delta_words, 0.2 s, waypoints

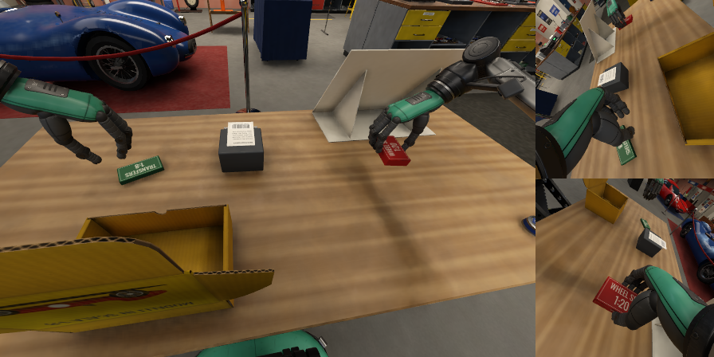R 331 312 388, 0 99 -14, -100 0 -3, 51, tips 16 14 124, 21 80 125, 4 80 125, -12 79 122, -28 77 109. L -293 254 271, -1 100 -2, -88 -2 -47, 25, tips 15 -27 124, 21 -67 125, 4 -67 125, -12 -67 122, -28 -70 109. Base. Head -9 35. Camera 1193, 3 76 65, 100 -4 0

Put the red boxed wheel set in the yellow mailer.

R left 82 up 37 near 39 tipaway 0 close 14t500520497i500488499m500495500r500498500l500499500 L right 0 open 1t500500500i499499500m500499501l500500500 B501500500
